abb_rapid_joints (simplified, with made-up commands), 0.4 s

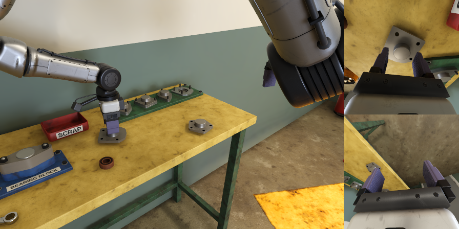R joints 42 3 -56 74 35 -97 52, 517 22 1081, 0 0 -100, 0 -100 0, 94. L joints -45 -10 16 113 5 -68 163, 72 281 901, 0 0 -100, -4 100 0, 58. Torso joints 651. Base. Camera 21 -449 1323, 31 83 -47, 94 -34 2
T_ROB_R: MoveAbsJ [41.8,2.6,-56.4,73.6,35.3,-96.7,52.3], v10, fine, tool0;
T_ROB_R: g_MoveTo 94.0;
T_ROB_L: MoveAbsJ [-44.7,-9.6,16.0,113.4,4.9,-68.4,162.7], v10, fine, tool0;
T_ROB_L: g_MoveTo 58.3;
Set_torso [650.9];
Set_base [0.0,0.0,0.0];

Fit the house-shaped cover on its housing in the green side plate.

T_ROB_L: MoveAbsJ [-43.1,-8.8,15.7,108.8,4.8,-65.4,163.0], v60, fine, tool0;
